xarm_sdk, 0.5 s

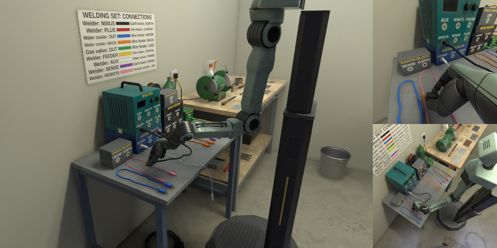R 485 336 859, 36 43 -83, 68 -73 -9, 8, tips 21 36 148, 21 72 150, 8 54 76, -13 52 67. Base. Camera -163 1213 1480, 43 -83 -37, -89 -46 0
arm.set_servo_cartesian([485.4, 335.5, 858.8, -174.0, -33.7, 39.8])
arm.set_gripper_position(61)
arm.move_thumb(20.6, 35.7, 148.2)
arm.move_index(21.2, 71.7, 149.9)
arm.move_middle(8.3, 54.4, 75.6)
arm.move_ring(-13.4, 52.1, 66.8)
base.move(0.0, 0.0, 0.0)

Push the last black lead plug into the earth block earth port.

arm.set_servo_cartesian([529.5, 311.9, 863.3, -166.0, -31.4, 2.9])
arm.set_gripper_position(0)
arm.move_thumb(25.7, 77.4, 130.3)
arm.move_index(29.1, 32.6, 129.9)
arm.move_middle(8.3, 54.5, 75.6)
